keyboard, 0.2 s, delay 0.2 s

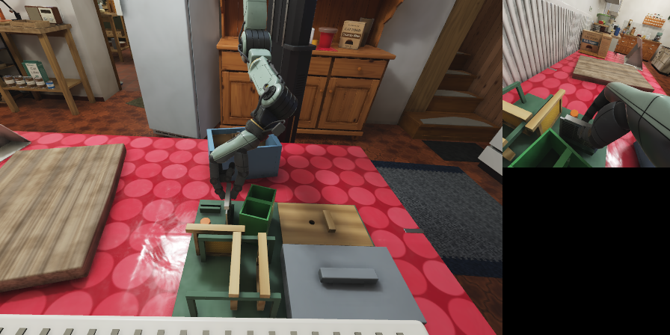R -38 415 438, 2 92 -39, -100 2 -1, 0, tips 20 43 148, 22 69 149, 8 52 86, -13 48 76. Base. Camera 539, 3 60 80, 100 -5 0

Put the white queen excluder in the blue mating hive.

> r41 w6 middle 0 0 -3 ring 0 1 -2
